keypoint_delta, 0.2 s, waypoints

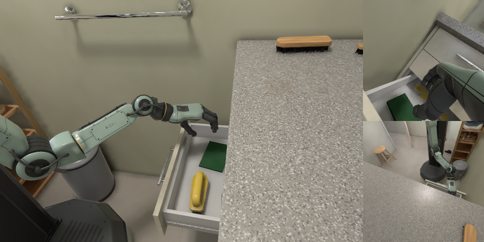R 28 603 662, 40 92 5, 91 -40 12, 60, tips 20 16 149, 27 96 150, 5 95 150, -16 96 146. Camera 1231, -6 64 76, 100 9 0

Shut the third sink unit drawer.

R485500499496502499504498498t500500500m499500500r500500500
